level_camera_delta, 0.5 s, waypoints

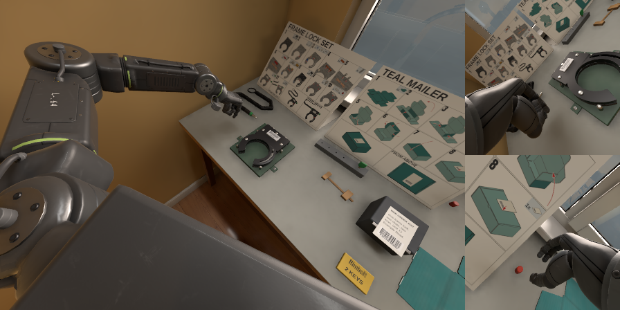R 759 498 158, 0 100 1, 69 0 72, 30, tips 13 18 105, 20 61 105, 5 61 105, -8 34 55, -18 32 50. L 3 477 485, 0 100 0, -90 0 -44, 0, tips 17 -37 67, 15 -40 104, 5 -37 63, -8 -34 56, -19 -32 50. Base. Camera 1368, 0 84 54, 100 0 0

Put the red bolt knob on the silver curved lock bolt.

R508550497500510499499t500500500i500500501m500500500r500500499l500500500 L500500500500500500500t501500500i500500500m500500500r500501501l499500501 B500500500
